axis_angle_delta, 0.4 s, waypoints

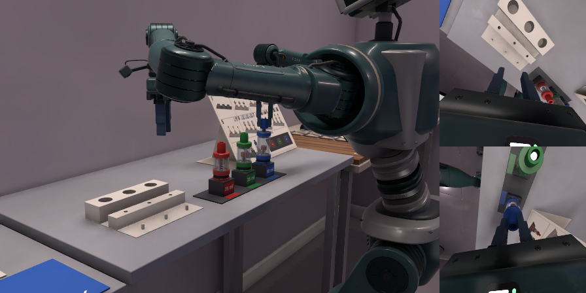R 406 -107 175, 0 0 -100, 86 50 0, 21. L 420 320 216, 0 0 -100, 50 -87 0, 36. Base. Camera -305 1053 406, 59 -78 -22, -79 -61 0

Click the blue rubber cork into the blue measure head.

right position: 0.0 0.0 -1.1; gripper: 0.0
left position: 0.0 0.0 0.0
base: 0.0 0.0 0.0
